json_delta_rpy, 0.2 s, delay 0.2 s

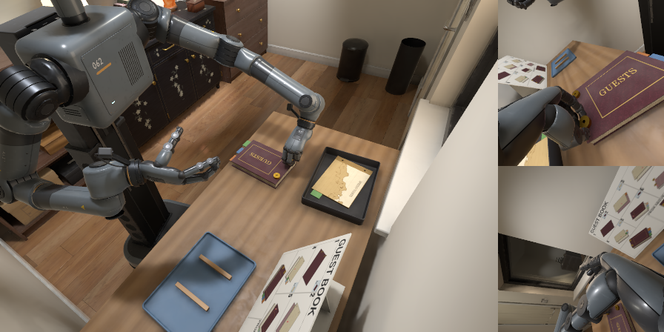R 430 -170 363, 41 89 21, 87 -32 -38, 96, tips 17 -13 122, 29 106 123, 6 107 125, -18 107 121. L 614 152 48, 1 1 -100, 29 96 1, 14, tips 17 -33 123, 26 -70 125, 6 -56 123, -14 -42 56. Camera 716 -585 812, -24 64 -73, 95 30 -5

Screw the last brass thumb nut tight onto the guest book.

{"right": {"position": {"x": 0.0, "y": 0.2, "z": 0.0}}, "left": {"position": {"x": -1.3, "y": -0.1, "z": 0.8}, "rotation": {"roll": -0.1, "pitch": 0.4, "yaw": 18.3}, "grip": 0.35, "thumb": {"thumb_x": -0.2, "thumb_y": 4.3, "thumb_z": 0.0}, "index": {"index_x": 1.1, "index_y": -2.6, "index_z": -1.0}, "middle": {"middle_x": 0.0, "middle_y": -8.1, "middle_z": 0.0}, "ring": {"ring_x": 0.0, "ring_y": 1.0, "ring_z": 4.0}}}
